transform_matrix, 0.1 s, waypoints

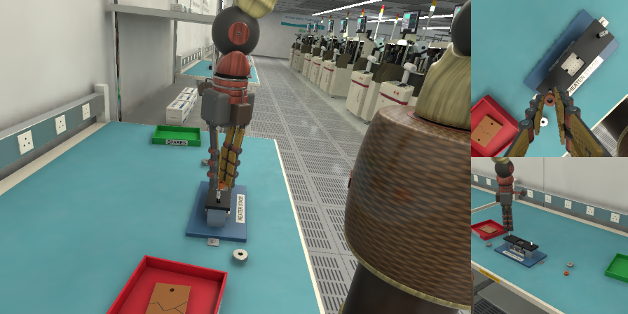R 451 250 976, 0 0 -100, -43 -90 0, 19. Camera 228 767 1257, 33 -86 -38, -91 -39 11
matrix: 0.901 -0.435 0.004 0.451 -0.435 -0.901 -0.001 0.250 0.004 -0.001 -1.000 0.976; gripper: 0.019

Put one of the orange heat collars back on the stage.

matrix: 0.901 -0.433 0.001 0.451 -0.433 -0.901 -0.003 0.249 0.002 0.002 -1.000 0.974; gripper: 0.015
